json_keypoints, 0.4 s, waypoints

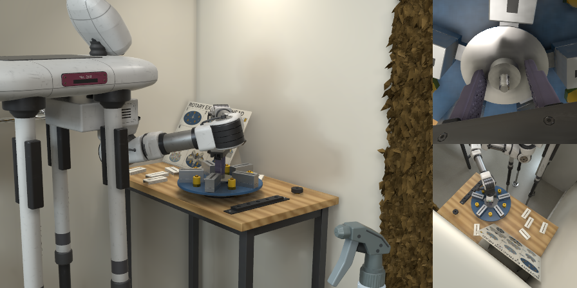R 648 -47 72, 1 0 -100, -86 -51 -1, 47. Base. Camera -824 -1472 595, 70 69 -20, 70 -71 1
{"arm": {"points": [647.4, -47.2, 191.7, 677.3, -30.1, 72.0, 619.4, -64.0, 71.5]}, "base": [0.0, 0.0, 0.000]}

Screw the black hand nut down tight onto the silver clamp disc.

{"arm": {"points": [654.0, -53.3, 215.7, 687.2, -33.6, 95.9, 622.5, -72.8, 95.4]}, "base": [-0.1, -0.1, 0.000]}
